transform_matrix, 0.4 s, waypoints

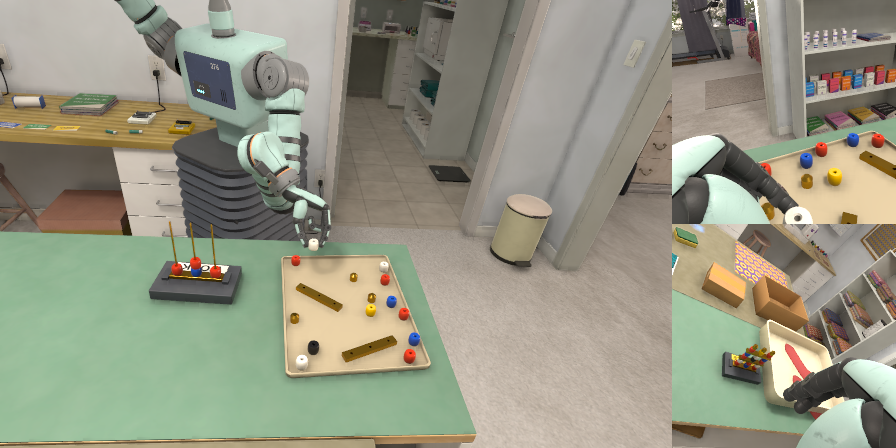R 406 4 474, 0 0 -100, 100 0 0, 81, tips 13 -10 103, 18 89 104, 3 90 105. L 371 582 103, 47 44 -77, 68 -73 0, 7, tips 12 -25 104, 13 -53 105, 6 -37 55. Base. Camera 882 936 536, -73 -44 -53, -56 82 9
right matrix: 0.000 1.000 0.001 0.406 1.000 0.000 0.001 0.004 0.001 0.001 -1.000 0.474; gripper: 0.081; thumb: 0.013 -0.010 0.103; index: 0.018 0.089 0.104; middle: 0.003 0.090 0.105
left matrix: 0.558 0.683 0.471 0.371 0.524 -0.730 0.438 0.582 0.643 0.003 -0.766 0.103; gripper: 0.007; thumb: 0.012 -0.025 0.104; index: 0.013 -0.053 0.105; middle: 0.006 -0.037 0.055
base: 0.000 0.000 0.000

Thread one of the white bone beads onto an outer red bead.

right matrix: 0.000 1.000 0.002 0.406 1.000 0.000 0.001 0.004 0.001 0.002 -1.000 0.474
left matrix: 0.527 0.725 0.444 0.424 0.556 -0.689 0.464 0.498 0.643 0.003 -0.766 0.136; gripper: 0.000; thumb: 0.013 -0.032 0.102; index: 0.014 -0.045 0.103; middle: 0.006 -0.038 0.054
